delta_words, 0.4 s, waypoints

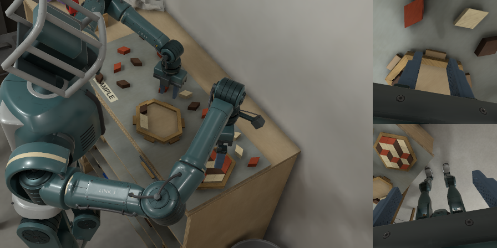R 179 1131 853, 0 100 0, -3 0 -100, 110. L 56 1453 1328, 0 100 1, 90 0 -44, 39. Base. Camera 1527, 6 77 63, 100 -8 0

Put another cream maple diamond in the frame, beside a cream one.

R right 0 L right 70 down 4 away 43 cw 26 B500500500
